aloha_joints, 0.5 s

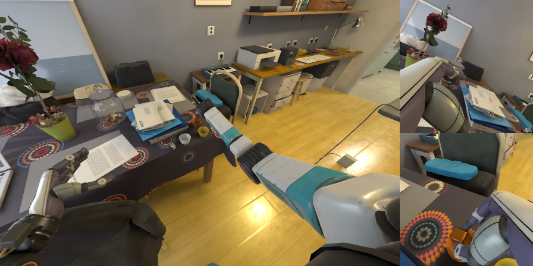R joints 43 17 -19 63 2 -58 96, 743 -266 78, 54 38 -75, 41 -90 -16, 5, tips 15 28 122, 16 64 122, 7 33 73, -8 29 66, -17 31 59. L joints -21 24 4 143 25 -30 67, 418 159 253, 57 -76 -30, -82 -50 -28, 93, tips 15 10 122, 21 -103 119, 4 -105 123, -13 -106 119, -28 -101 98. Torso joints 416. Camera 121 -31 569, 67 -27 -69, -38 -93 0
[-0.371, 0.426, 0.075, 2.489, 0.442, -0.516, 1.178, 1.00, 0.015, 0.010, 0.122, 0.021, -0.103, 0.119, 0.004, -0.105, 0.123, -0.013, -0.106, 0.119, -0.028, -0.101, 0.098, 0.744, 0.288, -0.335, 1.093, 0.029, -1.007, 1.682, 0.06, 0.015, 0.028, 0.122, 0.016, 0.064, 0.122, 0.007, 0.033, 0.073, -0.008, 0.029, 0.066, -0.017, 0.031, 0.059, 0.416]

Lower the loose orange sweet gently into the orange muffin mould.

[-0.372, 0.426, 0.075, 2.489, 0.443, -0.516, 1.178, 1.00, 0.015, 0.010, 0.122, 0.021, -0.103, 0.119, 0.004, -0.105, 0.123, -0.013, -0.106, 0.119, -0.028, -0.102, 0.098, 0.985, 0.207, -0.391, 0.677, 0.111, -1.079, 1.469, 0.00, 0.016, 0.036, 0.120, 0.017, 0.057, 0.121, 0.007, 0.032, 0.073, -0.008, 0.029, 0.064, -0.016, 0.031, 0.060, 0.416]
